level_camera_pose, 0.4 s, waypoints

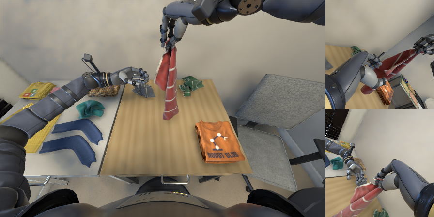R 11 154 379, -31 91 29, -66 -42 63, 0, tips 15 39 125, 21 51 126, 7 51 126, -13 47 122, -28 49 110. L -88 307 397, 89 6 -46, -46 -1 -89, 42, tips 15 -18 124, 21 -75 125, 4 -75 125, -12 -76 122, -28 -77 110. Base. Head 0 52. Camera 1407, 0 79 61, 100 0 0
R503539345469591529434458563000t500500500i500500500m500500500r500500500l500500500 L478577349589506454454499411042t500500500i500500500m500500500r500500500l500500500 B500500500 E500500

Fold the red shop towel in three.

Rt505538479i498479489m498487493 L489576345589505454454499411042m500501500 E499500
